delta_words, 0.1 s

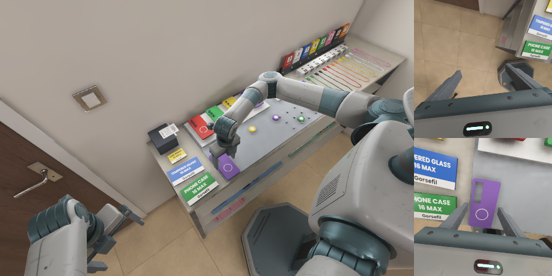R 32 822 438, 0 100 0, 82 0 57, 87. L -283 614 72, 0 100 0, 59 0 81, 128. Base. Camera 866, -5 82 57, 100 6 0

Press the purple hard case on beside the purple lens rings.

R left 1 down 19 away 1 cw 1 L right 0 tipaway 0 B500500500
